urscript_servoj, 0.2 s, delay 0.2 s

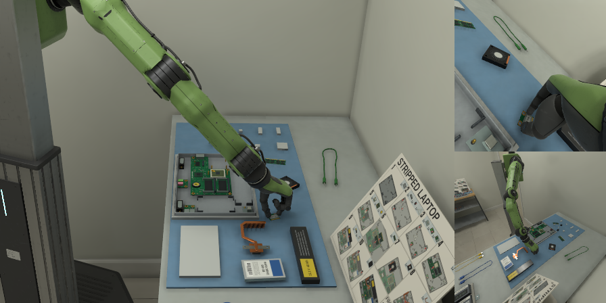R joints -44 57 38 18 95, 59 -726 21, 0 -1 -100, 65 -76 1, 7, tips 15 31 125, 15 63 125, 6 43 74, -10 40 66. Torso joints 827. Base. Camera -1265 -1012 978, 83 27 -49, 33 -94 4
servoj([-0.7653, 0.9904, 0.6657, 0.3161, 1.6570])
rq_move(236)
set_thumb([0.015, 0.031, 0.125])
set_index([0.015, 0.063, 0.125])
set_middle([0.006, 0.043, 0.074])
set_ring([-0.010, 0.040, 0.066])
set_torso([0.827])
set_base([0.000, 0.000, 0.0000])

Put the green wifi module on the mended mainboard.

servoj([-0.7645, 0.9893, 0.6657, 0.3160, 1.6576])
rq_move(255)
set_thumb([0.015, 0.037, 0.125])
set_index([0.016, 0.058, 0.125])
set_middle([0.006, 0.043, 0.075])
set_base([0.000, 0.000, -0.0001])
